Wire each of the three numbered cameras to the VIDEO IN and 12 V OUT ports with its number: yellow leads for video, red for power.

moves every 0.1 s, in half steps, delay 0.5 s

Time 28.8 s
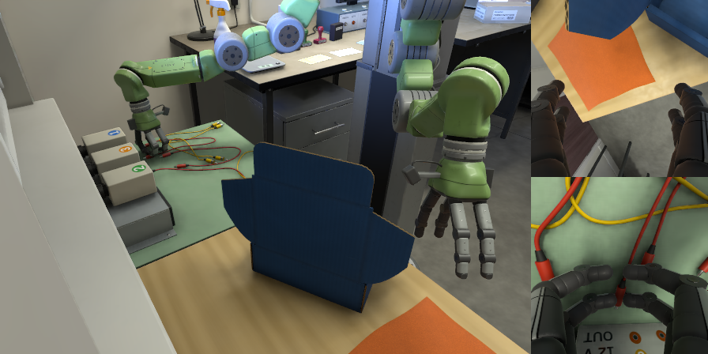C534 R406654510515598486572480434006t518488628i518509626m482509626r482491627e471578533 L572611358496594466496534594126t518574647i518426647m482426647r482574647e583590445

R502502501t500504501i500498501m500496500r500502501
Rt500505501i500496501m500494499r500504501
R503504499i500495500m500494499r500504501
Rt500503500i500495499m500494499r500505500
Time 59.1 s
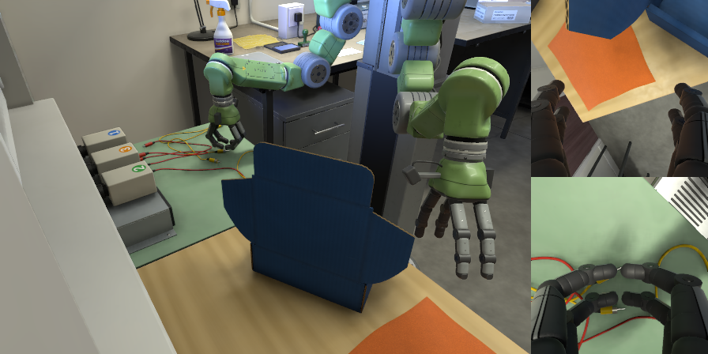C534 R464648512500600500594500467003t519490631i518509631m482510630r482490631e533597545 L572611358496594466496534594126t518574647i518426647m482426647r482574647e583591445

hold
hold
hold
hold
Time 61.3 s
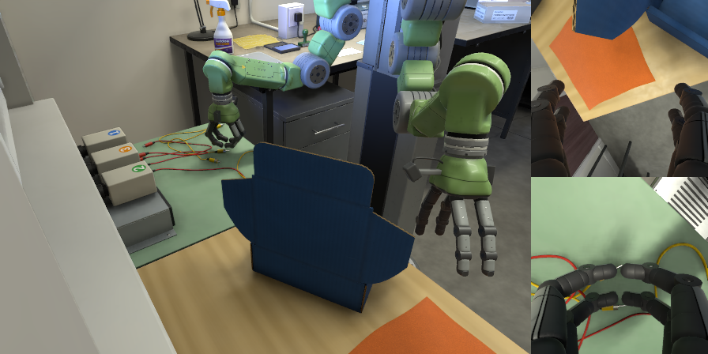C534 R464644512500600500594500467003t519490631i518509631m482510630r482490631e533595545 L572607358496594466497534594126t518574647i518426647m482426647r482574647e583588444

hold
hold
hold
R499500502500488500500t500497500i500503500m500503500r500497500
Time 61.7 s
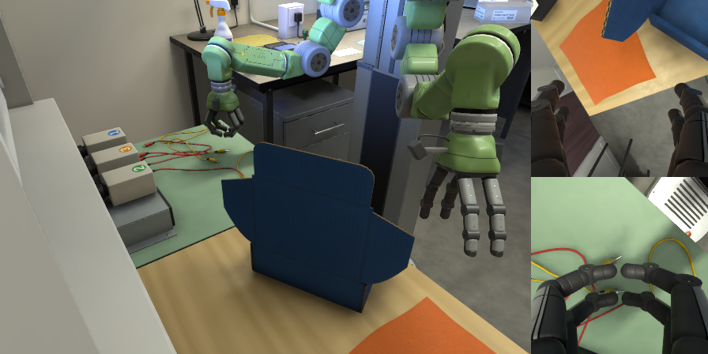C534 R464636512500600500594500467003t519490631i518509631m482510630r482490631e533587545 L572599358496594466496534594126t518574647i518426647m482426647r482574647e583580444

R497504503500474500500t500492500i500509500m500508500r500492500
R494508504500452500500t500491500i500509500m500509500r500491500
R493512506500432500500i500507500
R492516507499418502500e498502499
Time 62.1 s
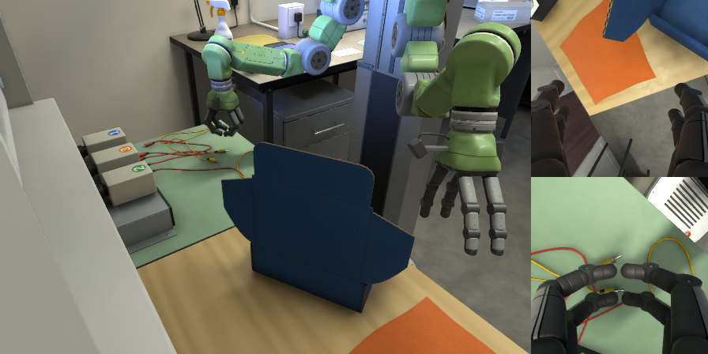C534 R464636512500600500594500467003t519490631i518509631m482510630r482490631e533587545 L572599358496594466496534594126t518574647i518426647m482426647r482574647e583580445

R491518505499412502500e498506499
R491518505500410500500e496502498
R492518503500408500500e496496498
R495520502499408502500e498498499
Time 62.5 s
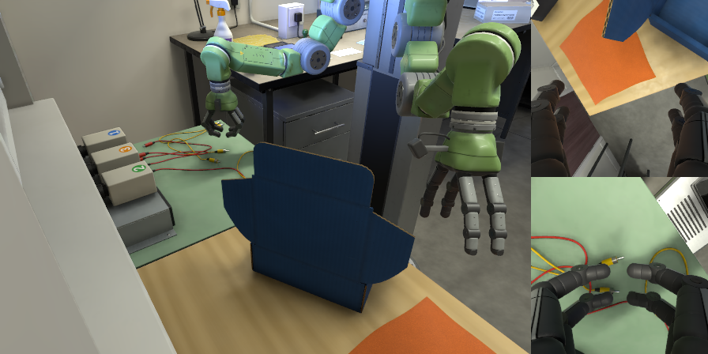C534 R463638512500600500600500499021t519481631i518518631m482518630r482482631e532586545 L572599358496594466496534594126t518574647i518426647m482426647r482574647e583580445

R495520502499408502500
R495520502500408500500 L502498501
R496518500499410502500
R498520499499414502500
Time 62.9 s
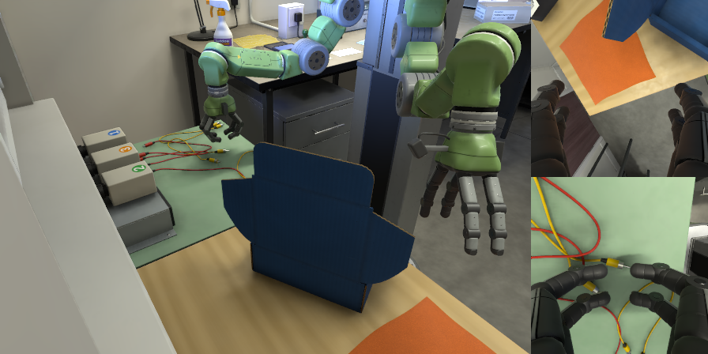C534 R461642513501600500580500560023t519480631i518519631m482519630r482481631e531586544 L572599358496594466496534594126t518574647i518426647m482426647r482574647e583580445

R498518499500422500500 L501498503
R498512499500442500500
R500506500499464502500
R502502501499484502500
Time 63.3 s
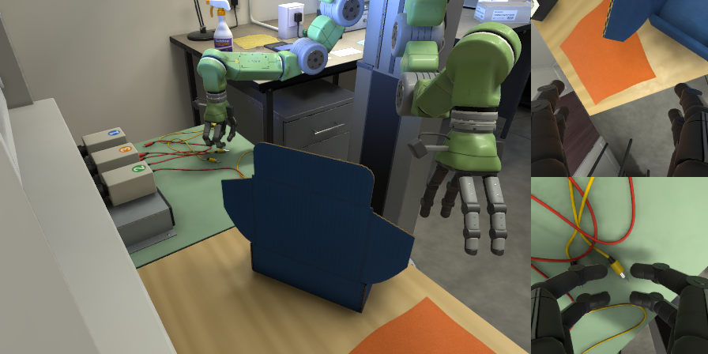C534 R460647513500600500526500597023t519480631i518519631m482519630r482481631e530586544 L572599358496594466496534594126t518574647i518426647m482426647r482574647e583580444

hold
R500500500500500500500
hold
hold
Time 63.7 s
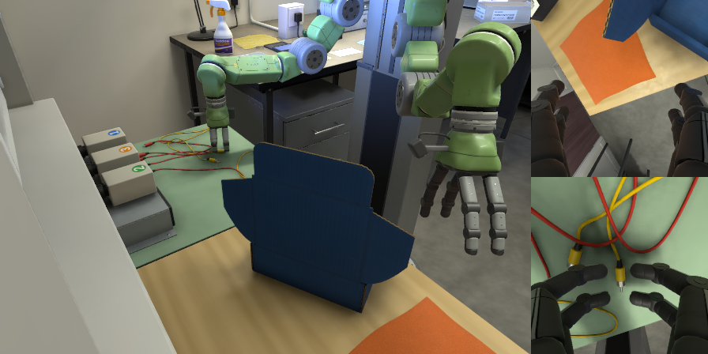C534 R459650513500600500482500598023t519480631i518519631m482519630r482481631e530585544 L572599358496594466496534594126t518574647i518426647m482426647r482574647e583580445

R505508504498502499500t500502500i500499500m500499500r500501500
R506516505496502500500
R498520504494502499500
R488518501i500499500
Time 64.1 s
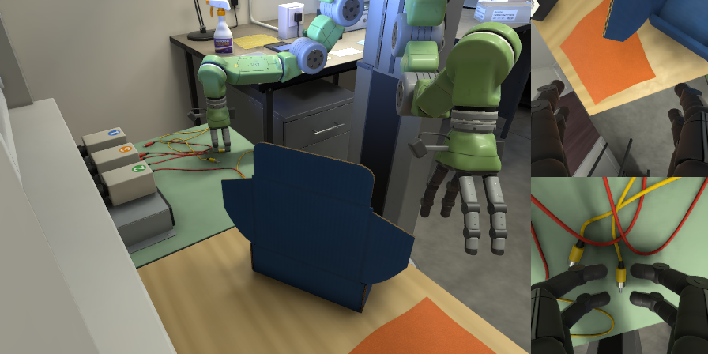C534 R459650512500600500480500598023t519480631i518519631m482519630r482481631e530586544 L572599358496594466496534594126t518574647i518426647m482426647r482574647e583580445

R476512500498502499500
R470504498
R469498495
R474498495
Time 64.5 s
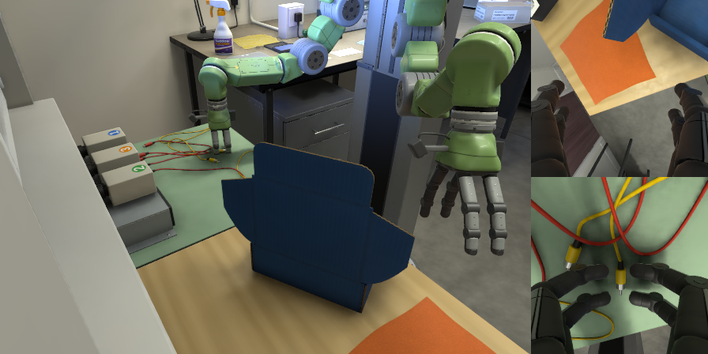C534 R460653513500600497481503598020t519482631i518519631m482518630r482482631e530587544 L572599358496594466496534594126t518574647i518426647m482426647r482574647e583580444

R487498499
R501500503
R511502505
R514502504
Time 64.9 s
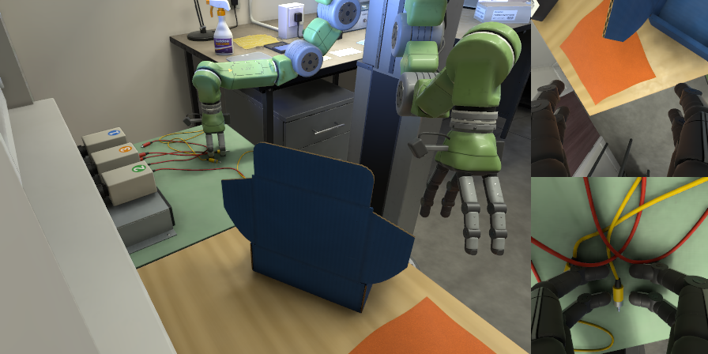C534 R454654512501600497482503598020t519482631i518518631m482518630r482482631e525587542 L572599358496594466496534594126t518574647i518426647m482426647r482574647e583580445

R510502502
hold
hold
hold
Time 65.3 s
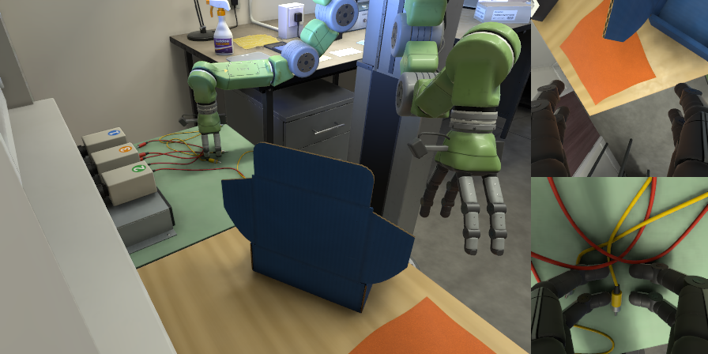C534 R453655512501600497482503598020t519482631i518518631m482518630r482482631e524587542 L572599358496594466496534594126t518574647i518426647m482426647r482574647e583580445

R499502497t500502500i500497500m500498500r500503500
R496504494t500505500i500495500m500495500r500505500
R496504494r500505500
Rt500504500i500496501m500496501r500505500
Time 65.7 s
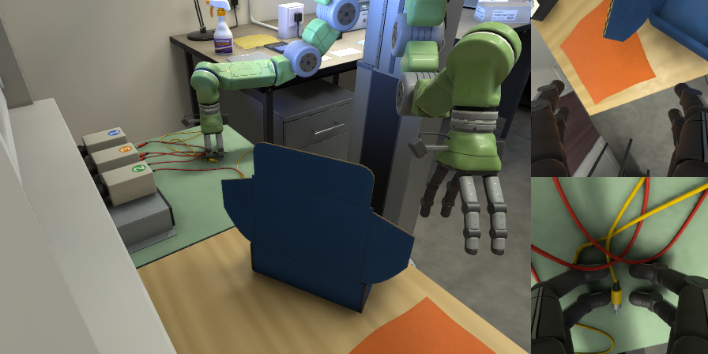C534 R454655512501600497482503598020t519482631i518518630m482518630r482482631e525587542 L572599358496594466496534594126t518574647i518426647m482426647r482574647e583580445

Rt500503500i500496501m500496501r500505500
R502502501t500503500i500496501m500499501r500502500
Rt500503500i500495500m500501500r500500499
Rt500504500i500495500
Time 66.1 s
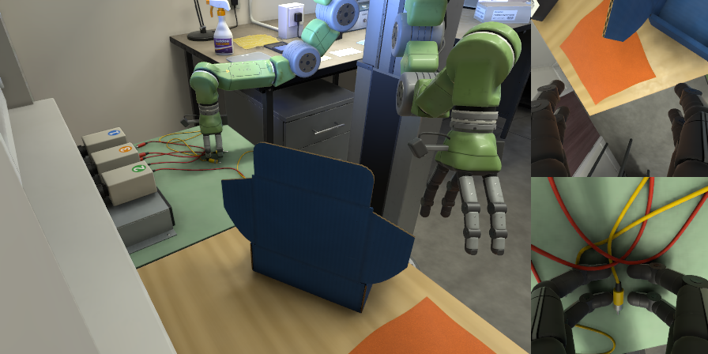C534 R453655511501600497482503598012t519486631i518514630m482515630r482486631e524587542 L572599358496594466496534594126t518574647i518426647m482426647r482574647e583580445

Rt500504500i500495500
Rt500504500i500495500
Rt500504499i500495500
Rt500503497i500494496m500494497r500506497
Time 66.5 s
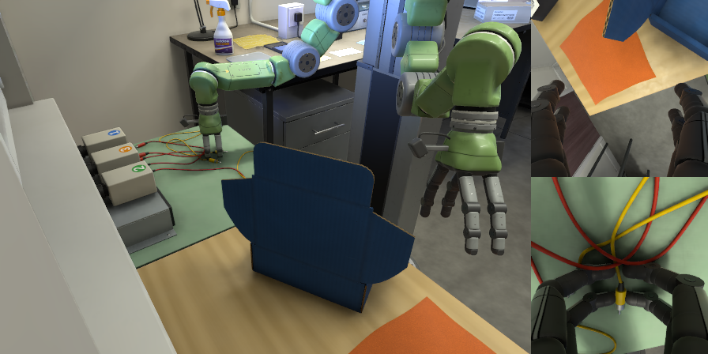C534 R453655511501600497482503598004t519490631i518510631m482514630r482488631e524587542 L572599358496594466496534594126t518574647i518426647m482426647r482574647e583580445

R501500503t500511492i500482488m500482490r500517490
R503496503t500518485i500474478m500474481r500526481
R510492502t500519484i500472476m500473479r500526479
R518488504t500517487i500475479m500474480r500526480
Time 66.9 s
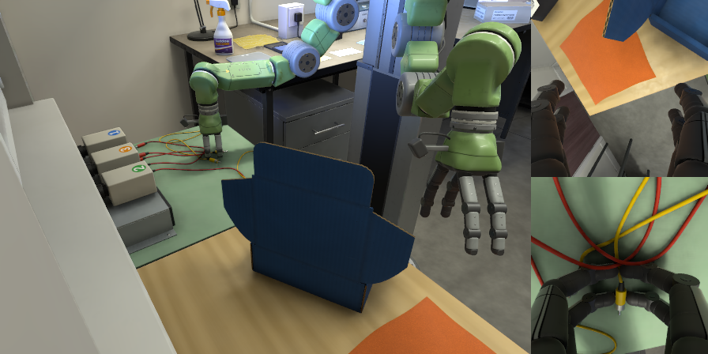C534 R453655511500600497482503598000t519492632i518508631m482515630r482487630e524587542 L572599358496594466496534594126t518574647i518426647m482426647r482574647e583580445

R523478504m500474481r500526481
R520468505
R512464503
R504468502
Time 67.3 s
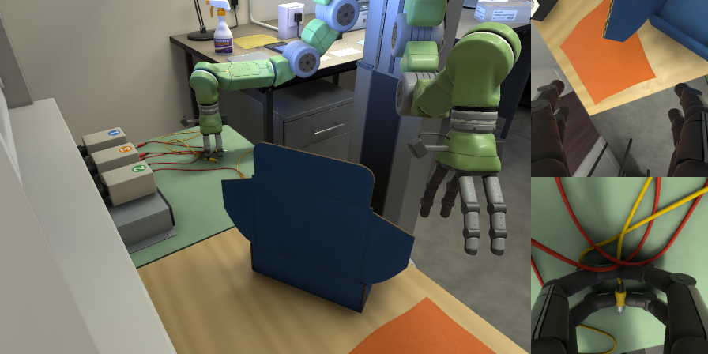C534 R454654511501600497482503598000t519496628i518504628m482512629r482490628e525587542 L572599358496594466496534594126t518574647i518426647m482426647r482574647e583580444

R500480500
hold
hold
hold
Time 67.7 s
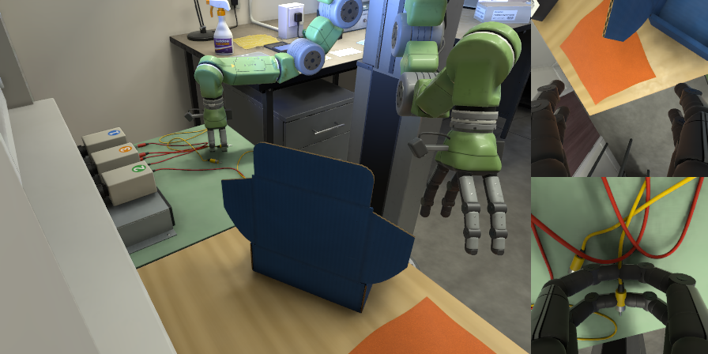C534 R458648512500600497482503598000t519495628i518505629m482512628r482490628e529586543 L572599358496594466496534594126t518574647i518426647m482426647r482574647e583580445

hold
R505496498498512499500
R512492492496526500500
R520488480493548501500
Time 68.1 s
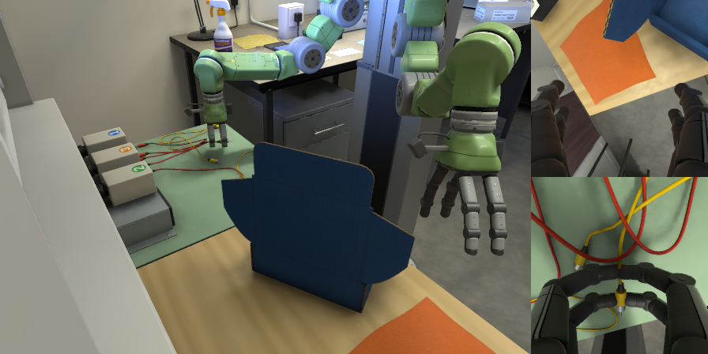C534 R458646511501600497482503598000t519495629i518505629m482512628r482490628e528585543 L572599358496594466496534594126t518574647i518426647m482426647r482574647e583580444

R526482472490568502500
R527480464487582505500
R524480461484588506500
R519482458484590506500
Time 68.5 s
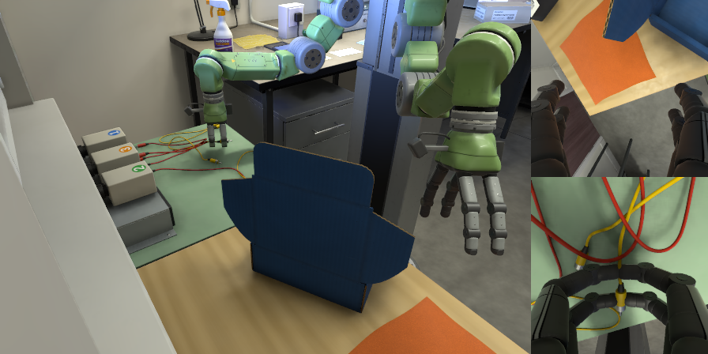C534 R459645510501600495491505599000t519495629i518505629m482512628r482490628e529585544 L572599358496594466496534594126t518574647i518426647m482426647r482574647e583580444

R514486456484592506500
R505490454485592504500
R497494453485592504500
R487498450488594503500
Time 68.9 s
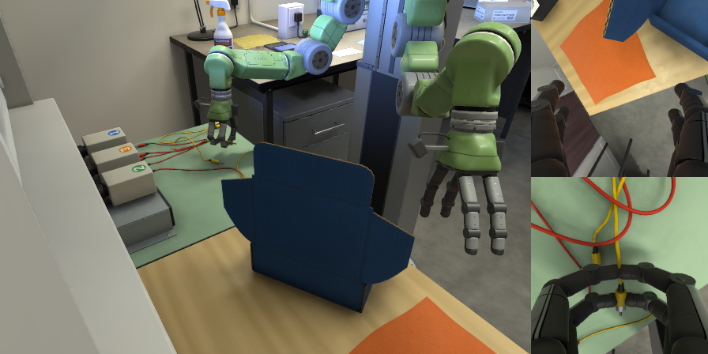C534 R463642503492599489544514589000t519495629i518505629m482512628r482490628e535587547 L572599358496594466496534594126t518574647i518426647m482426647r482574647e583580445

R482500448492594503500
R474504446494592504500
R464506444496592505500
R450512446500594504500
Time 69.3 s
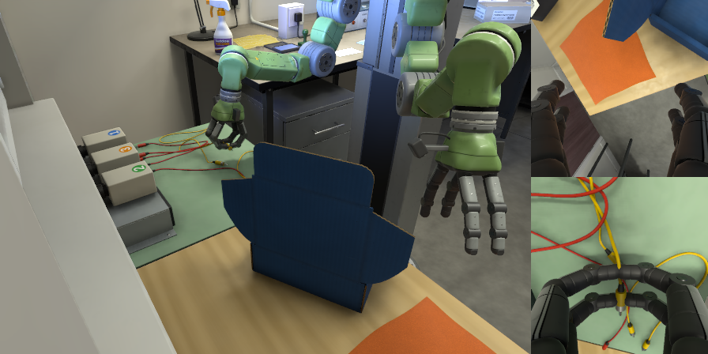C534 R464639493480597488588523541000t519495629i518505628m482512628r482490628e536591548 L572599358496594466496534594126t518574647i518426647m482426647r482574647e583580444

R434516448504592502500
R413524454505582502500
R397526462505568502500i500474479m500473481
R407526467503544503500
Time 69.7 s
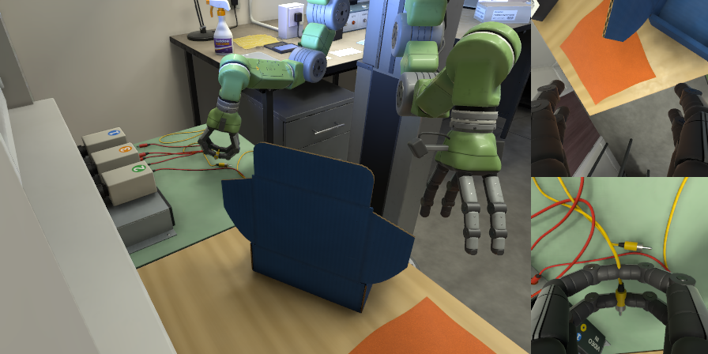C534 R458641482472596500593527476000t519495629i518505628m482512628r482490628e526592538 L572599358496594466496534594126t518574647i518426647m482426647r482574647e583580445

R430524470499524502500
R453520477
R468512483
R484506493
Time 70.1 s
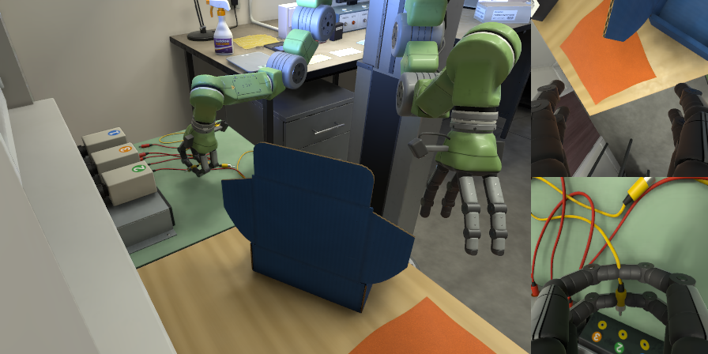C534 R441646473477595521564531429000t519495629i518505629m482512628r482490628e507587517 L572599357496594466496534594126t518574647i518426647m482426647r482574647e583580445

hold
hold
hold
hold
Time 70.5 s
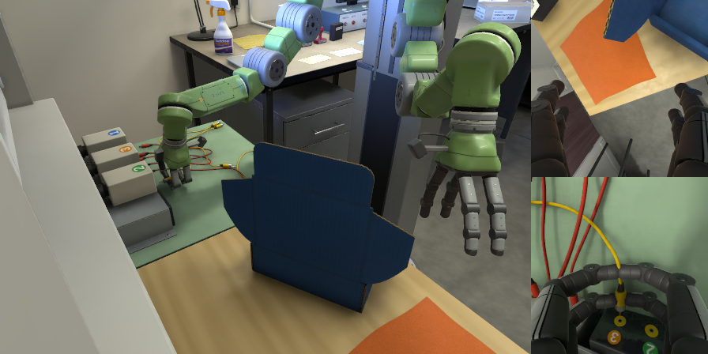C534 R429650467479595524555532423000t519495629i518505629m482512629r482490628e496581507 L572599358496594466496534594126t518574647i518426647m482426647r482574647e583580445

hold
hold
hold
hold
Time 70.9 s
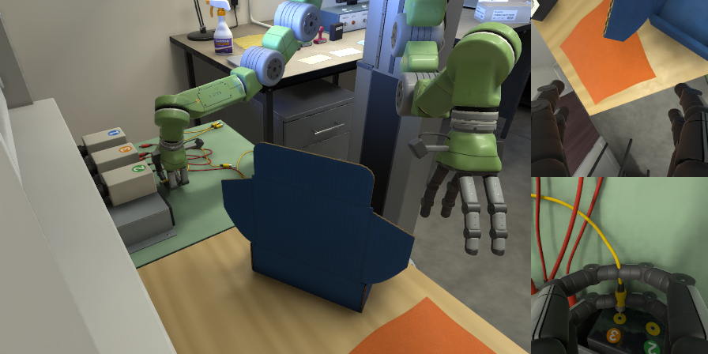C534 R428651467479595523556531423000t519495629i518505629m482512629r482490628e495581507 L572599358496594466496534594126t518574647i518426647m482426647r482574647e583580445

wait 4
R495498498506506492500
R490496493509508484500
R488494492508506488500
R491500496
R489500495
R487498494
R486498492
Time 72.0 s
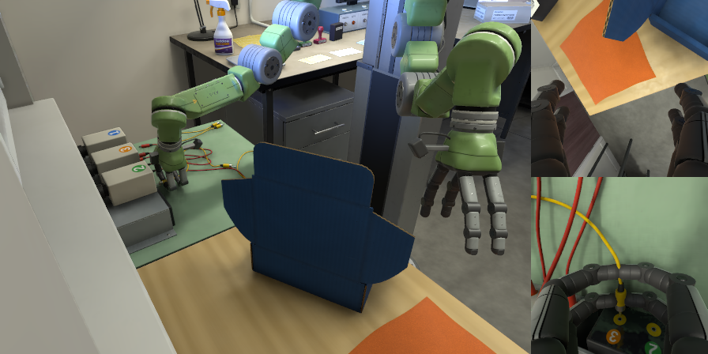C534 R427650466484595527555531422000t519495629i518505629m482512629r482490628e490576503 L572599358496594466496534594126t518574647i518426647m482426647r482574647e583580445

R483498490
R479498488
R479498488
hold
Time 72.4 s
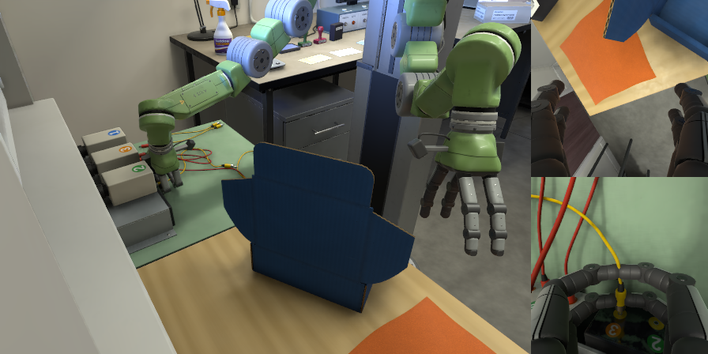C534 R425651464487595529555531422000t519495629i518505629m482512629r482490628e486572499 L572599358496594466496534594126t518574647i518426647m482426647r482574647e583580445

hold
R487496494
R494496499
R499496502
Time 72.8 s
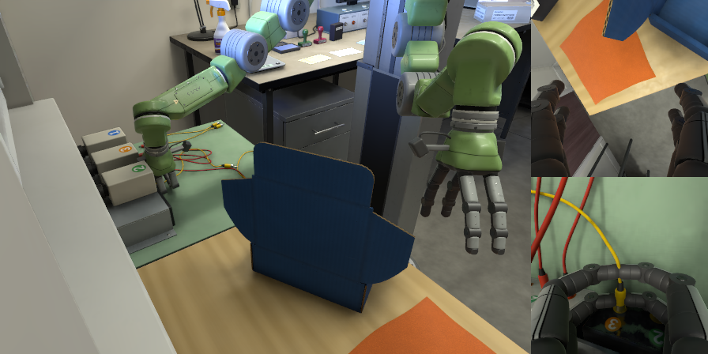C534 R423651463487595529555531422000t519495629i518505629m482511628r482490628e483567496 L573599358496594466496534594126t518574647i518426647m482426647r482574647e583580445

R503496503
R503496503
hold
hold
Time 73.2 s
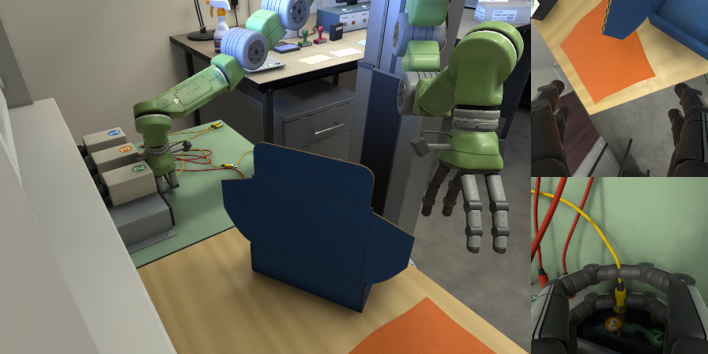C534 R423651463486595528555531422000t519495629i518505629m482511628r482490628e484568497 L573599358496594466496534594126t518574647i518426647m482426647r482574647e583580445

Ri500475479
Rt500510492i500483486m500481488r500519488
Rt500496499i500500497m500495497r500504498
Rt500487502i500513501m500506501r500492502
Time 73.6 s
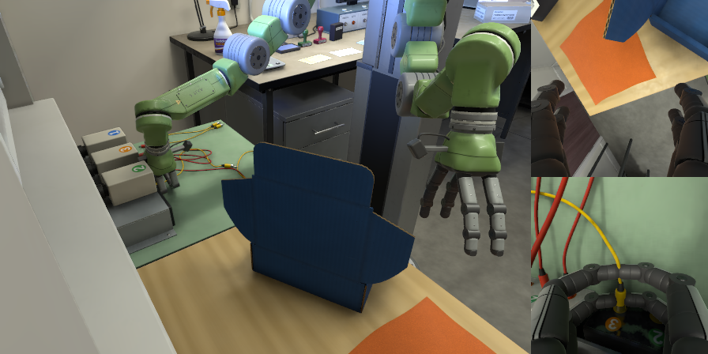C534 R424651464486595528555531422000t519495629i518505629m482511628r482490628e485571498 L572599357496594466496534594126t518574647i518426647m482426647r482574647e583580444

Rt500486502i500516502m500508501r500490502
Rt499488502i500515502m500508502r500490502
Rt499495500i500506501m500505501r500495501
Rt499500500m500501500r500499500
R503496503t500502500i500499500
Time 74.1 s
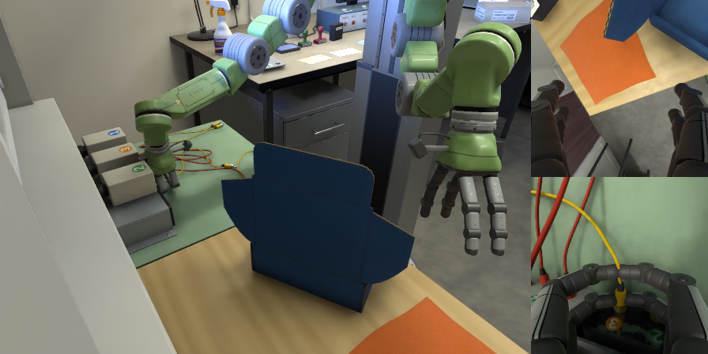C534 R424651464486595528555531422000t519492628i518506628m482513629r482489629e485570498 L572599358496594466496534594126t518574647i518426647m482426647r482574647e583580445

R506486501m500499500
R511474500497500501500
R525462512490496502500
R545458527483490503500e565574569
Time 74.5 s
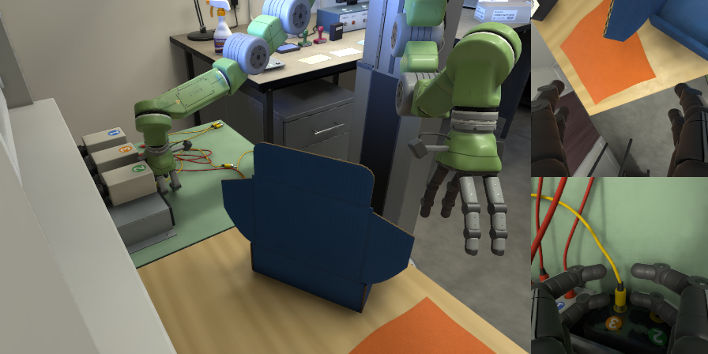C534 R424651464487595528555531422026t518479631i518521631m482520631r482480631e485570498 L572599358496594466496534594126t518574647i518426647m482426647r482574647e583580445

R553464537480464511500e587586590
R551472543481438518500e598580599
R545480542490422522500
R538486537498418523500
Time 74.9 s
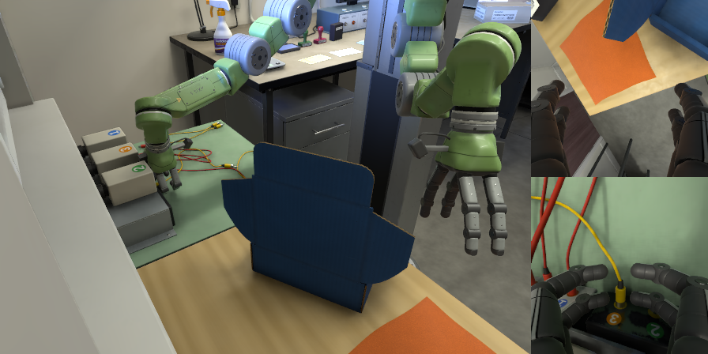C534 R425647463486595527555530422023t518481631i518520630m482520630r482480630e489574502 L572599357496594466496534594126t518574647i518426647m482426647r482574647e583580445

R533490533506416520500
R533494533513416515500
R533496533518416508500
R533498535521416503500
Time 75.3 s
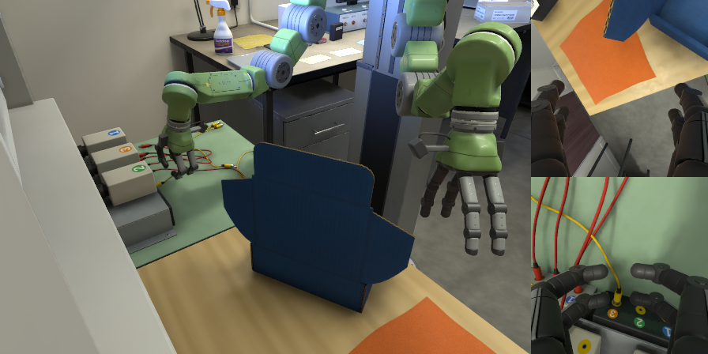C534 R435640470472596507575526439023t518481631i518520630m482519630r482480630e509591522 L573599358496594466496534594126t518574647i518426647m482426647r482574647e583580445

R533502533523414497500
R533504533525414494500
R535506529524414491500
R536510527522414490500
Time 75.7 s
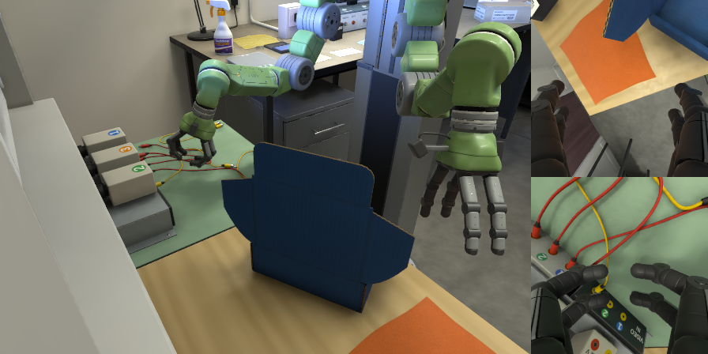C534 R442638476461592491592538493023t518481631i518520630m482519630r482480630e522595535 L572599358496594466496534594126t518574647i518426647m482426647r482574647e583580445

R537514525519414491500
R539520524517416492500
R538526522512420492500
R534532518509428495500
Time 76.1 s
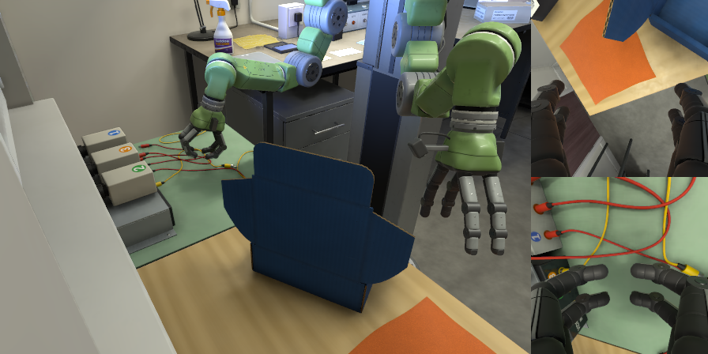C534 R450638483471595485578532554023t518481631i518520630m482519630r482480630e526594540 L572599358496594466496534594126t518574647i518426647m482426647r482574647e583580445

R521534512503452497500
R512532508501476498500
R505518504500490500500
R501506503
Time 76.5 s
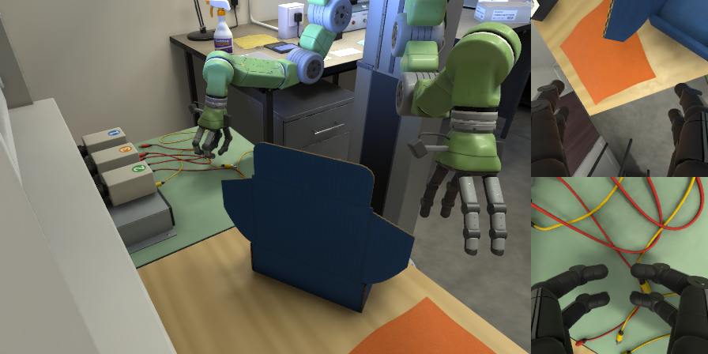C534 R458642487487598485533519593023t518481631i518520630m482519630r482480630e528592542 L572599358496594466496534594126t518574647i518426647m482426647r482574647e583580445

hold
hold
R501508503t500502500i500498500m500498500r500502500
R499516502500502500500t500502499i500497499m500497499r500503499
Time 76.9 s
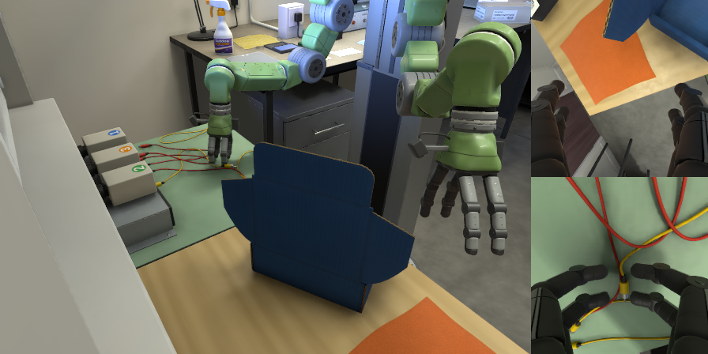C534 R462649489494599485504516599023t518481631i518520630m482519630r482480630e529593543 L572599358496594466496534594126t518574647i518426647m482426647r482574647e583580445

R499518502t500507496i500489495m500489495r500511495
R499518502t500501499i500498499m500498499r500502499
R501514503t500505498i500492497m500492497r500508497
R499508502499500502500t500497502i500504503m500504503r500496503
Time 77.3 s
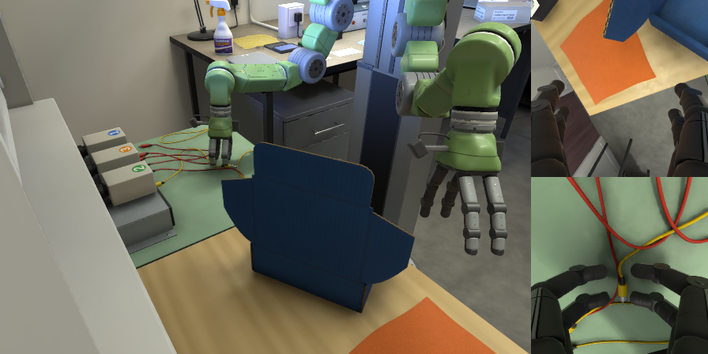C534 R462650489494599485503516599022t518481631i518519630m482519630r482481630e529593543 L572599358496594466496534594126t518574647i518426647m482426647r482574647e583580445

hold
Rm500506503r500495503
R502500501m500503501
Rm500503501
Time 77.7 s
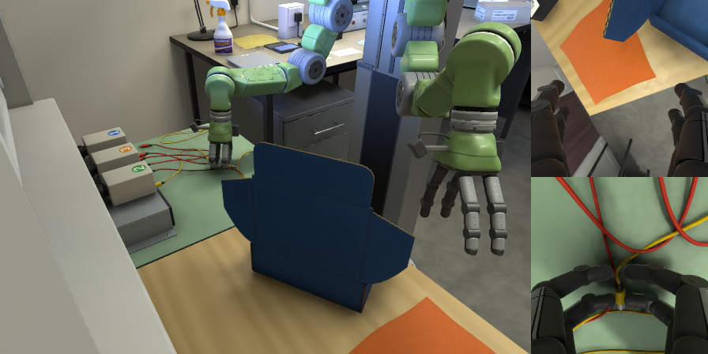C534 R462654489494599485504515599011t518485629i518513628m482513628r482487628e529594543 L572599358496594466496534594126t518574647i518426647m482426647r482574647e583580445

Rt500504500i500497500m500498501r500503500
R501502503t500506500i500495500m500496501r500505500
R501504503i500495500r500505500
Rt500504501i500495500m500496501r500505500
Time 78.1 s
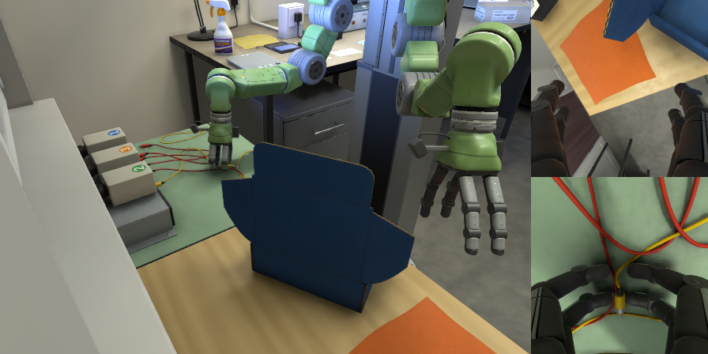C534 R462654489493599485503516599018t518483630i518517631m482516630r482483631e529594543 L572599358496594466496534594126t518574647i518426647m482426647r482574647e583580445

Ri500495500m500501501r500501500
Rt500503500i500495500r500500499
Rt500504500i500495500
Rt500504500i500495500
Rt500505499i500494499
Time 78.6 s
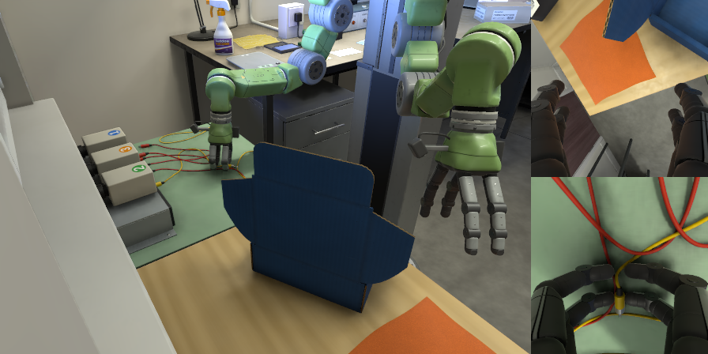C534 R462654490493599485503516599008t518488630i518512631m482513630r482487631e529594543 L572599358496594466496534594126t518574647i518426647m482426647r482574647e583580445

Rt500505499i500493499
Rt500505499
Rt500508494i500487491m500490496r500512494
Rt500515487i500477480m500479487r500523485
